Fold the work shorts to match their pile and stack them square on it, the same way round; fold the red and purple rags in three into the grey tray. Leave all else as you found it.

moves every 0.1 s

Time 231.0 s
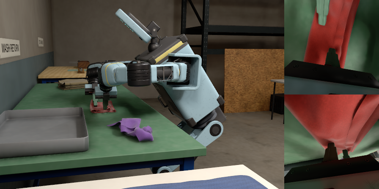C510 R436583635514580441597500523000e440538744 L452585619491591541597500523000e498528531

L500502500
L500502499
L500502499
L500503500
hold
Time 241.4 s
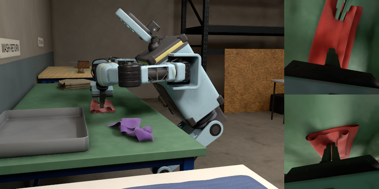C510 R440584657510591459597499522007e444532756 L446585630491591541597499523005e488530540

R504502501501500499512 L503503501500500499504
R503502500 L503503500
R502502500500500500505 L503502500499500500505
R503502501 L503502501
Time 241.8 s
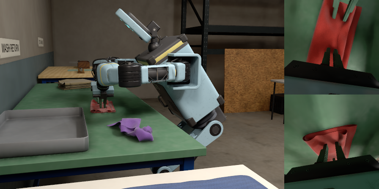C510 R441584657511591459597499522023e444532756 L447585630491591541597499523011e488530540

R503503501500500500504 L502503501500500500505
L502503501
R502503500501500499505 L503503500500501499504
hold
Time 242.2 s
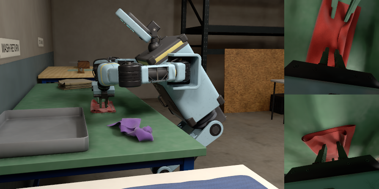C510 R442584658510591459597499523032e444532757 L448585631491591541597499523019e488530540

L502503500500500500504
hold
hold
hold
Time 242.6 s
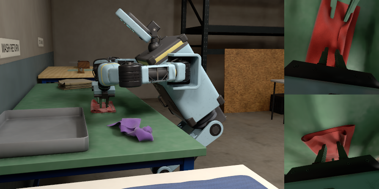C510 R442584658510591459597499523032e444532756 L448585631491590542597500523022e489530539

L500503500499500499500
R500503500500500499500 L500503500499500498500
R500503500500500497500 L500503500500500495500
R500502500501500494500 L501502500502500492500
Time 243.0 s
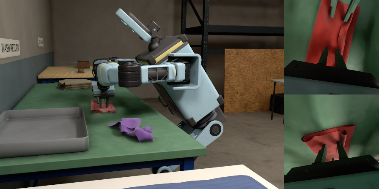C510 R442584658512591459597498523032e444532756 L448585631493591541597497523023e488530540

R501502500503500491500 L501501500503500489500
R501502500503500489500 L501501500503500487500
R501502501503500488503 L501501500503501486504
R502502501503500488500 L501502500503501486500
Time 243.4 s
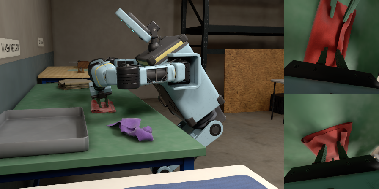C510 R442582658526589462596482522035e443533754 L448584631511588546595477522027e486533542

R502502501503500489506 L501502500502500488504
R502503500503500490500 L501502500502500489500
R502503500502500492505 L501503500502500491503
R503503501502500494500 L502503500501500493500
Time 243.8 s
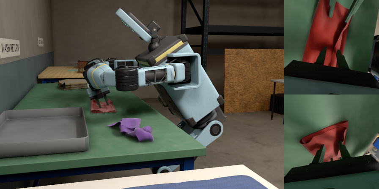C510 R443581658536586464593471522043e442534752 L449583631522585549591464521033e485535544

R502504501502500495505 L502503501500500495505
R503504501
R502504501501500498504 L501504500500500498503
L501503500
